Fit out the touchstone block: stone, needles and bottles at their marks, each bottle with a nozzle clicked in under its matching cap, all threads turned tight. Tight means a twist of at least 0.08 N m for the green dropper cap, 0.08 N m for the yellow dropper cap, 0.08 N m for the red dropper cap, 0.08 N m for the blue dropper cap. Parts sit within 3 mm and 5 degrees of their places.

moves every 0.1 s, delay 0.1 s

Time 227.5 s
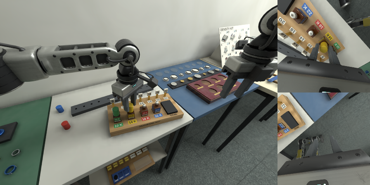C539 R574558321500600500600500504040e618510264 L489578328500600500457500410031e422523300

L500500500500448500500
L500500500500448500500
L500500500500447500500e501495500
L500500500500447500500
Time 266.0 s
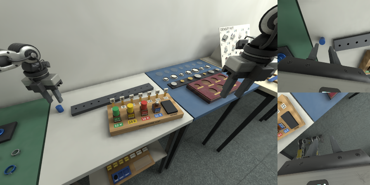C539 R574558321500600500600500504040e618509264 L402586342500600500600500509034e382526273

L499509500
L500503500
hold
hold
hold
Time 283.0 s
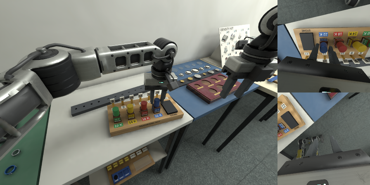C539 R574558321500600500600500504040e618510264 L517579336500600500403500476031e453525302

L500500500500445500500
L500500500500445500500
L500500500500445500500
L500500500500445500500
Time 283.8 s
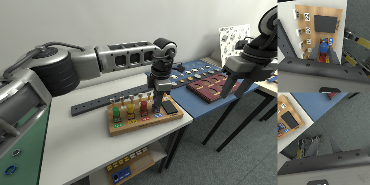C539 R574558321500600500600500504040e618510264 L517579336500600500534500406031e453524302

L500500500500445500500
L500500500500445500500
L500500500500458500500
L500500500500480500500
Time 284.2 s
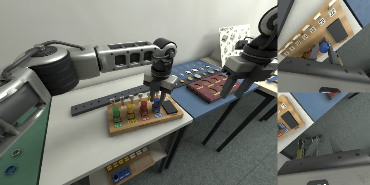C539 R574558321500600500600500504040e618510264 L517579336500600500591500459031e453523302

hold
hold
L500500500500500500490
hold
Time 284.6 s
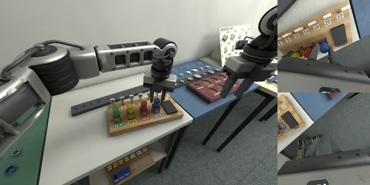C539 R574558321500600500600500504040e618510264 L517579336500600500595500469031e453523302

hold
hold
L500500500500513500496
L500500500500535500500
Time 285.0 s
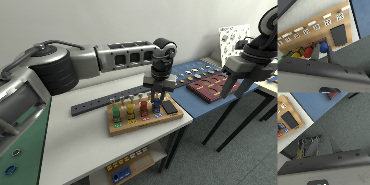C539 R574558321500600500600500504040e618510264 L517579336500600500592500461025e453523302

L500500500500549500500
L500500500500554500500
L500500500500555500500
L500500500500555500500
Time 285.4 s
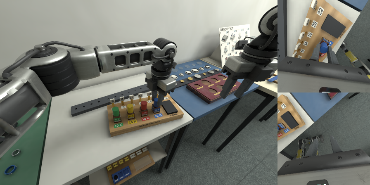C539 R574558321500600500600500504040e618510264 L517579336500600500538500407024e453524302

L500500500500555500500
L500500500500555500500
L500500500500555500500
L500500500501554500500
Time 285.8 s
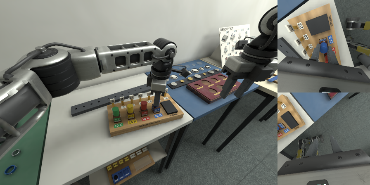C539 R574558321500600500600500504040e618510264 L517580336500600500456500410024e453525302

L500500500501554500500
L500500500500555500500
L499500500500555501500
L500500500500555501500
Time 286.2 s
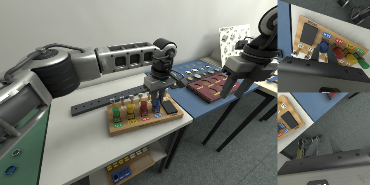C539 R574558321500600500600500504040e618510264 L517580336500600500404500471024e453525302

L500500500500555500500
L499500500500555500500
L499500500500555500500
L500500500500555500505
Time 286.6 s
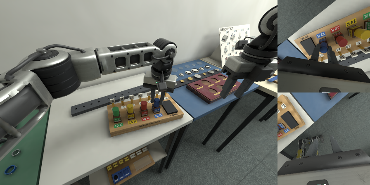C539 R574558321500600500600500504040e618510264 L517580336500600500414500551025e453526302

L500500500500543500500
L500500500501521500500
L500501500501506500500
hold
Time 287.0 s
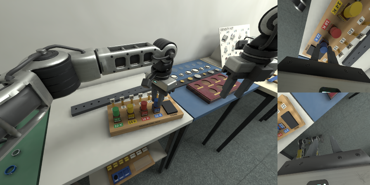C539 R574558321500600500600500504040e618510264 L517580336500600501440500580024e453526303

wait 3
L500500500499500500510
hold
hold
L500500500
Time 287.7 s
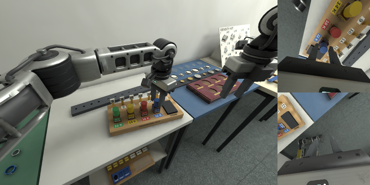C539 R574558321500600500600500504040e618510264 L517580336500600500440500580034e453526302

hold
hold
L500490500
L499479500500499500500
L495470499501494500500
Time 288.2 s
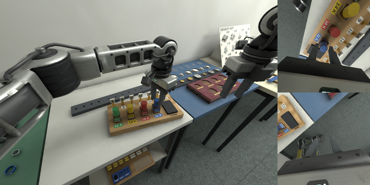C539 R574558321500600500600500504040e618510264 L517575336500600500440500580034e453523302

L489466498500487500500
L481470496500476500500
L474478494500466500500
L466487492499457500500
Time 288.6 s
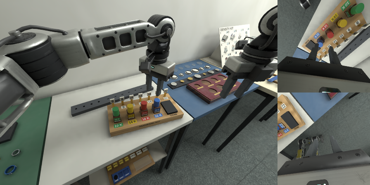C539 R574558321500600500600500504040e618510264 L509563334500600501416500554034e444517302

L461493492499451500500
L459496491500447500500
L458497490500446500500e458493492
L458497490499445500500e460491489
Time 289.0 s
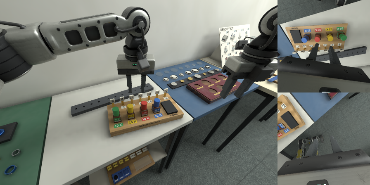C539 R574558321500600500600500504040e618510264 L491560330500600501402501480034e425514300

L459497491499445500500e462494487
L458497491499446500500
L458496491499446500500
L458496491499445500500
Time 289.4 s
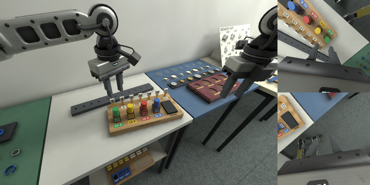C539 R574558321500600500600500504040e618510264 L472559326501600500449501414034e408512293

L458497491500445501500
L458497491500446501500
L459497491499446500500e469495474
L459497491500445500500
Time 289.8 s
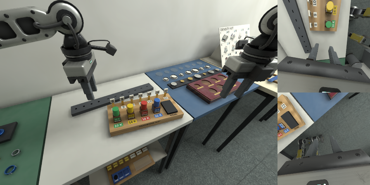C539 R574558321500600500600500504040e618510264 L454557322500600500529500404034e394511283

L458497490500445500500
L458497491499446500500
L459496491499447500500
L461497491500449501500
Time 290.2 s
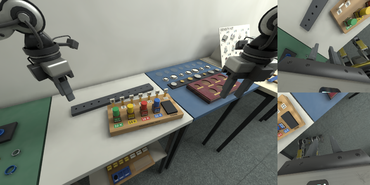C539 R574558321500600500600500504040e618510264 L435556318501600500590499457034e382512270

L465499492500455501500
L477504495500470500500
L490509498500486500500
L497507500
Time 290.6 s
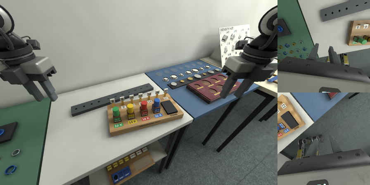C539 R574558321500600500600500504040e618510264 L425558316500600500600500503034e377515263

hold
L500500500500500500500
hold
hold
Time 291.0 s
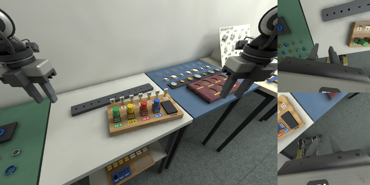C539 R574558321500600500600500504040e618510264 L424558316500600500600500504034e377515262

hold
hold
hold
hold
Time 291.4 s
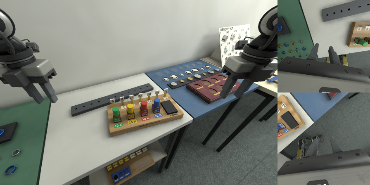C539 R574558321500600500600500504040e618510264 L424558316500600500600500504034e377515262

done
